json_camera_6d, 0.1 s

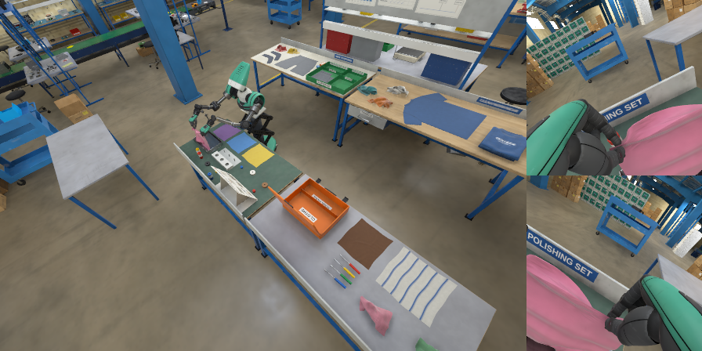R -747 -524 2401, 7 82 56, -70 44 -56, 0, tips 15 45 124, 16 57 127, 6 45 63, -10 43 56, -22 42 51. L -626 -421 2299, -21 62 76, 72 -43 55, 0, tips 16 -39 123, 16 -54 124, 7 -45 63, -11 -43 56, -22 -42 51. Base. Camera 1656, -12 -62 -78
{"right": {"position": [-0.747, -0.524, 2.401], "rotation": [0.708, 0.354, -0.611, -0.702, 0.441, -0.558], "gripper": 0.000, "thumb": [0.015, 0.045, 0.124], "index": [0.016, 0.057, 0.127], "middle": [0.006, 0.045, 0.063], "ring": [-0.010, 0.043, 0.056], "little": [-0.022, 0.042, 0.051]}, "left": {"position": [-0.626, -0.421, 2.299], "rotation": [-0.663, -0.660, 0.353, 0.719, -0.431, 0.545], "gripper": 0.000, "thumb": [0.016, -0.039, 0.123], "index": [0.016, -0.054, 0.124], "middle": [0.007, -0.045, 0.063], "ring": [-0.011, -0.043, 0.056], "little": [-0.022, -0.042, 0.051]}, "base": [0.000, 0.000, 0.000]}

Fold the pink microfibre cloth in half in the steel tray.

{"right": {"position": [-0.735, -0.526, 2.414], "rotation": [0.707, 0.354, -0.612, -0.703, 0.449, -0.552], "gripper": 0.000, "thumb": [0.021, 0.084, 0.098], "index": [0.026, 0.010, 0.097], "middle": [0.006, 0.045, 0.063], "ring": [-0.010, 0.043, 0.055], "little": [-0.021, 0.041, 0.051]}, "left": {"position": [-0.614, -0.424, 2.312], "rotation": [-0.666, -0.659, 0.351, 0.720, -0.444, 0.533], "gripper": 0.000, "thumb": [0.017, -0.051, 0.119], "index": [0.018, -0.042, 0.119], "middle": [0.007, -0.045, 0.063], "ring": [-0.011, -0.043, 0.055], "little": [-0.022, -0.042, 0.051]}, "base": [0.000, 0.000, 0.000]}
